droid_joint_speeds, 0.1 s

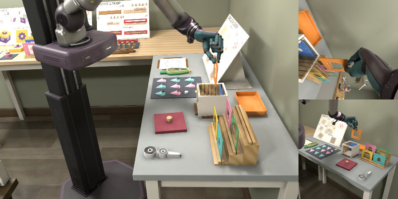R joints -13 55 38 102 56 -74 -101, 583 234 250, 50 -62 -61, 84 51 18, 0, tips 15 40 124, 17 51 126, 7 45 62, -10 43 56, -22 42 51. Torso joints 863. Base. Camera 981 -693 669, -54 67 -50, 81 59 -8

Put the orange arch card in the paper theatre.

[-0.22, 0.30, -0.07, -0.07, -0.07, -0.19, 0.21, 1.00, 0.000, 0.000, 0.000, 0.000, 0.000, 0.000, 0.000, 0.000, 0.000, 0.000, 0.000, 0.000, 0.000, 0.000, 0.000, -0.001, 0.000, 0.000, 0.00]
